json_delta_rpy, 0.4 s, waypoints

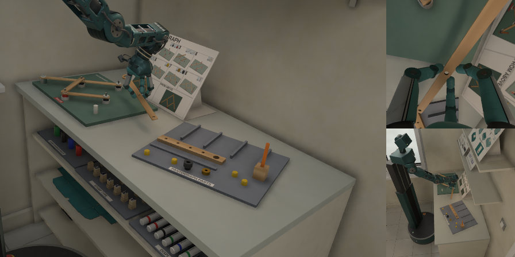R 419 350 866, 10 16 -98, 97 20 13, 26, tips 0 -25 153, 18 10 152, -15 9 152. Base. Camera 163 -1002 1393, 31 85 -43, 95 -28 12

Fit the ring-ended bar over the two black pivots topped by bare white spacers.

{"arm": {"position": {"x": -10.1, "y": 19.2, "z": -2.6}, "rotation": {"roll": -1.7, "pitch": -2.3, "yaw": 17.1}, "grip": 0.07, "thumb": {"thumb_x": 0.0, "thumb_y": 5.6, "thumb_z": -1.9}, "index": {"index_x": -0.2, "index_y": -3.1, "index_z": -0.4}, "middle": {"middle_x": 2.2, "middle_y": -4.1, "middle_z": -1.7}}, "base": {"forward": -0.1, "left": 0.0, "turn_left": 0.0}}
